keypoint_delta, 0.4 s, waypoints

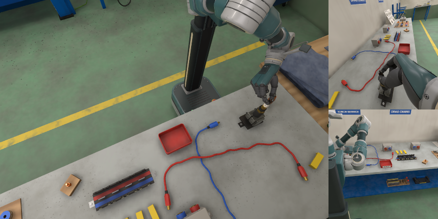R 391 605 343, 30 71 -64, -90 -1 -43, 1, tips 15 35 123, 17 56 125, 7 45 63, -10 41 56, -22 41 51. Base. Camera 1608, -3 89 46, 100 3 0

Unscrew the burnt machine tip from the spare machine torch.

R475486454535528594556529583t500515495i502483493m500500499r499501499l500500500 B500500500
